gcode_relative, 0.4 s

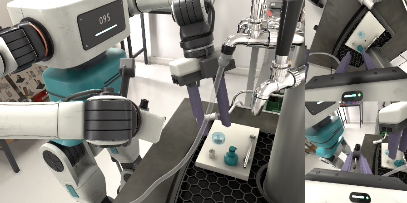R 365 -193 1057, -32 74 -59, 95 23 -23, 26. L 518 -120 1036, 29 -13 -95, 65 75 10, 46. Base. Camera 652 -597 1417, -44 72 -54, 87 48 -7

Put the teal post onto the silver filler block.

T1 G91 G1 X0.0 Y0.0 Z0.0 A0.0 B0.0 C0.0 S0.0
T2 G91 G1 X24.4 Y2.9 Z-29.0 A-4.9 B1.0 C24.1 S46.2
